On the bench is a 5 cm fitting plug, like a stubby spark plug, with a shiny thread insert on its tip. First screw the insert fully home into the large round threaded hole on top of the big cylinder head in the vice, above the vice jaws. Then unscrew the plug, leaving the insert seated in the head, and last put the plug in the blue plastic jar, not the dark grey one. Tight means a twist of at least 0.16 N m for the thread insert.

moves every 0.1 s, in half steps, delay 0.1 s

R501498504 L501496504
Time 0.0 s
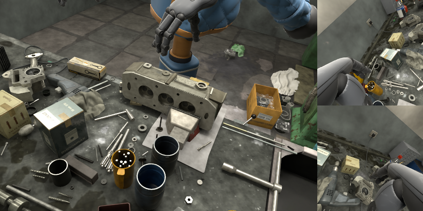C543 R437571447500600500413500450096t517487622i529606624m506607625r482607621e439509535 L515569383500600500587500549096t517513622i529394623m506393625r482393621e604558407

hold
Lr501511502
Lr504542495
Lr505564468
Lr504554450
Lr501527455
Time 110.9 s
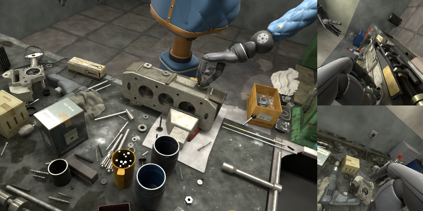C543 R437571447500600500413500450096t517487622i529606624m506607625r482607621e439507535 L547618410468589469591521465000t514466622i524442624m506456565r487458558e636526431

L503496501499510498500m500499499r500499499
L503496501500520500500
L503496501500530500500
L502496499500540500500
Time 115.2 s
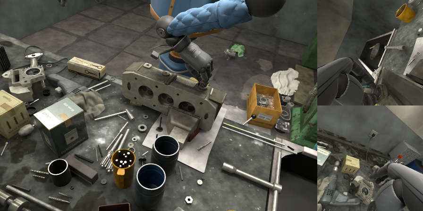C543 R437571447500600500413500450096t517487622i529606623m506607625r482607621e439507535 L546618411544589513434522572002t515466622i525440625m506455563r486457556e564539391

L497496505501496502500t500502500i500499499e491484497
L499498503500488500500t500503500i500500498
L501496502500476500500t500504500i500499499
L502496499500454500500t500503500i500499499
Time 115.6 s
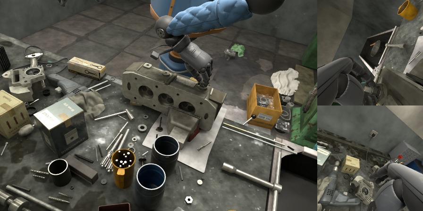C543 R437571447500600500413500450096t517487622i529606623m506607625r482607621e439507535 L546618411542589517429521567006t515468622i525436625m506455563r486457556e563537391

L501498497500428500500
L503498497500412500500
L506496498500408500500
L506496498501408502500
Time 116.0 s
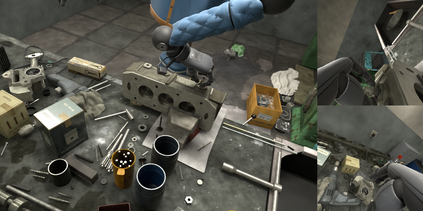C543 R437571447500600500413500450096t517487622i529606623m506607625r482607621e439507535 L546618411526589537404521518009t515470622i525435625m506455563r486457556e569537391

L504496501501408502500
L507496502500408500500
L506496500500408500500m500501503r500501503
L507498502500408500500t501501501m500500506r500502506
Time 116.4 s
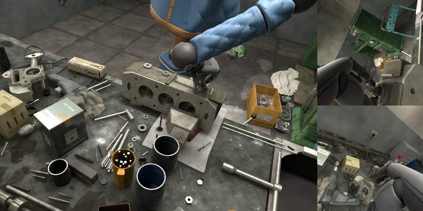C543 R437571447500600500413500450096t517487622i529606623m506607625r482607621e439507535 L546618410495589545416520450009t515470622i525435625m506455563r486457556e582535392

L508498504500410500500t502501501m500499507r500503507
L506496504501410502500m500500506r500501505
L506496504501408502500m500501505r500500504
L506496506500408500500m500501504
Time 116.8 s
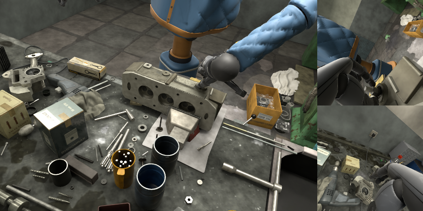C543 R438571447500600500413500450096t517487622i529606623m506607625r482607621e439507535 L546618410467589531469520407010t516471623i525435625m506455571r487460564e599531397

L505496509500408500500m500500503r500500502e579468547
L506496511499410503500m500500502r500500502e577472554
L504496511499410503500e573478560
L502496512501408502500
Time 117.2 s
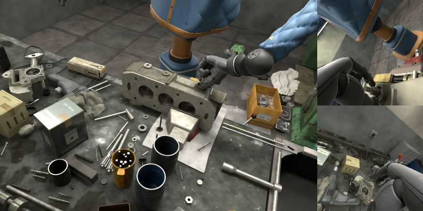C543 R437571447500600500413500450096t517487622i529606623m506607625r482607621e439508535 L546618409455589501538520410009t517471623i525435625m506456574r487460566e617524408

L500498513501408502500
L499498511498428501500
L499496511498456501500
L499496509501478502500
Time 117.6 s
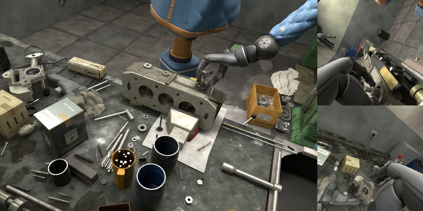C543 R437571447500600500413500450096t517487622i529606623m506607625r482607621e439507535 L547618410463590475583520448009t517471623i525435625m506456575r487460567e631522422

L499498504501492502500
L499498504
hold
Lt500502500i500499500
Li499504500
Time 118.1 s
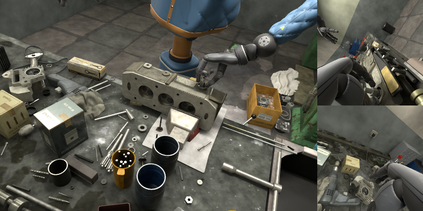C543 R438571447500600500413500450096t517487622i529606623m506607625r482607621e439507535 L547618410464589473586521454010t517472623i525435625m506456575r487460567e633524426

hold
hold
Li499504500
Li499504500
hold
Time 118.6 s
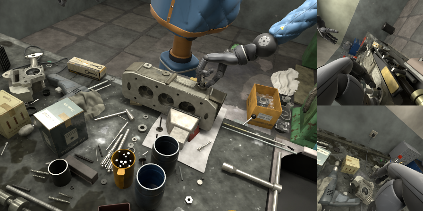C543 R437571447500600500413500450096t517487622i529606623m506607625r482607621e439507535 L547618410464589473586521453009t517473623i525439625m506456575r487460567e633524426

Lt501495499i500504498r500500499
Lt502483496i499515494m500500498r500500497
Lt503471490i498526486m500500497
Lt504464485i497533481r500500497
Lt505465484m500500497r500500497
